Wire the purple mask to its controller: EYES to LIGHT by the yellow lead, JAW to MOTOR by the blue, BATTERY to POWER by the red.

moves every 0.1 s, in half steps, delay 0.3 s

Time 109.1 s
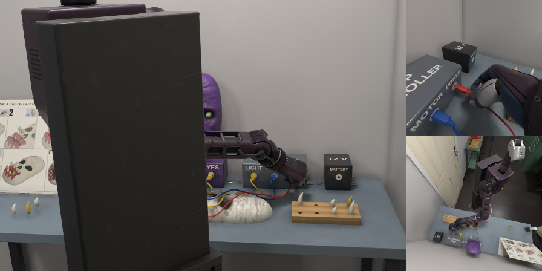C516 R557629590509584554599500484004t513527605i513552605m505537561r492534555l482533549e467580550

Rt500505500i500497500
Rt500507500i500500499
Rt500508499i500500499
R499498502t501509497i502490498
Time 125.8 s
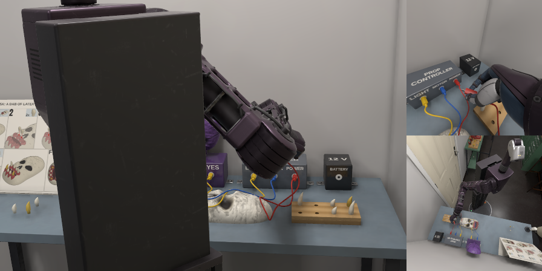C516 R553603572487585551598501522002t514528605i514549606m506537552r491536547l481535543e524567477

R609534532499542497500t502509497e513514590
R592554535499532497500
R565578540498518499500
R537584539
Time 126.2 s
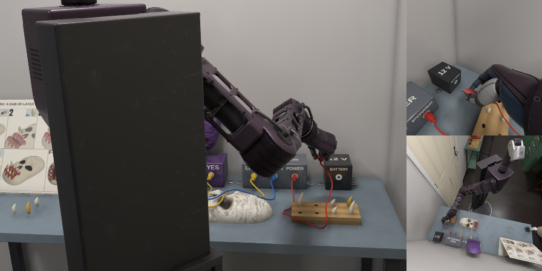C516 R577608577505585552599501489002t514528605i514549606m506537552r491536547l481535543e527571493

R514572531
R501550521
R497528512t500507498i501490496
R495512506499500497500t499506498i500491497
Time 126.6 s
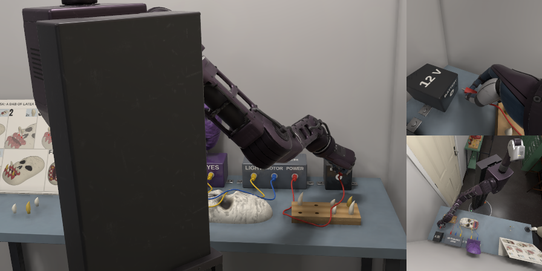C516 R588623584508586551598501482002t516529604i514550606m506537552r491536547l481535543e526573509

Rt499503499i500494498m500500501r500500501l501500501
R496502500i500495498m500500503r500499502l501499502
Rt499504499
Ri501495499m500500503r500499502l500499502
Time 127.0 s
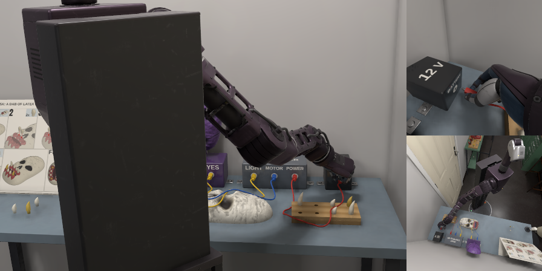C516 R588627586509586551598500482002t515528604i513549605m506537553r491536547l482535543e525574512

R497498501
hold
hold
hold
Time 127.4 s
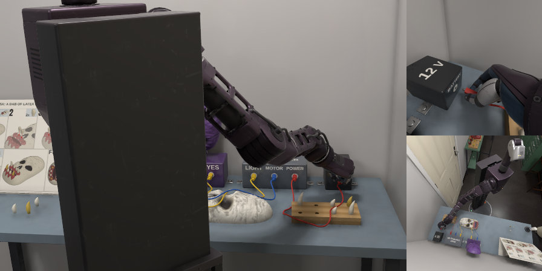C516 R588627586509586551598500482003t515528604i513550605m506537556r492535550l482534545e525574512

R500502509500492500500
R500504518503484499500
R500504518
R499500511500496500500
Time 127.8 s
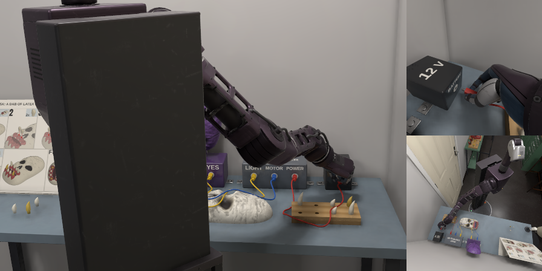C516 R588627586509586551598500482003t515528604i513550606m506537556r492535550l482534546e525574512

R498498508
R499498506
R498498508
R498498508
